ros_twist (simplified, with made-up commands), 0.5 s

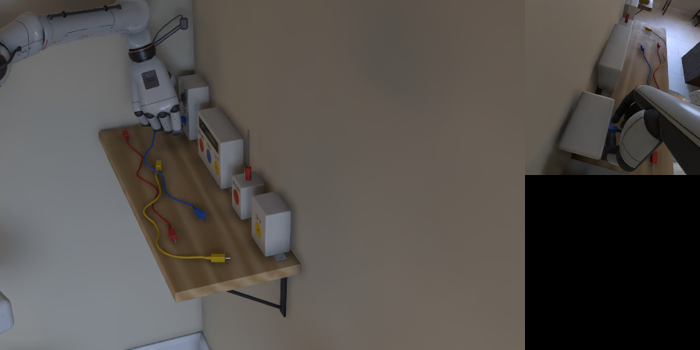R 739 55 37, 45 23 -86, -42 -80 -43, 11, tips 24 44 154, 25 90 157, 9 62 105, -14 57 93, -30 55 85. Base. Camera -364 -1525 1050, 56 64 -52, 76 -65 1

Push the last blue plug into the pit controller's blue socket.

twist: {linear: {x: -0.067, y: 0.024, z: 0.052}, angular: {x: 0.01, y: 0.01, z: 0.16}}
gripper: {position: 0.010}
thumb: {thumb_x: 0.000, thumb_y: 0.000, thumb_z: 0.000}
index: {index_x: 0.000, index_y: 0.000, index_z: 0.000}
middle: {middle_x: 0.000, middle_y: 0.000, middle_z: 0.000}
ring: {ring_x: 0.000, ring_y: 0.000, ring_z: 0.000}
little: {little_x: 0.000, little_y: 0.000, little_z: 0.000}
cmd_vel: {linear: {x: 0.000, y: 0.000}, angular: {z: 0.000}}
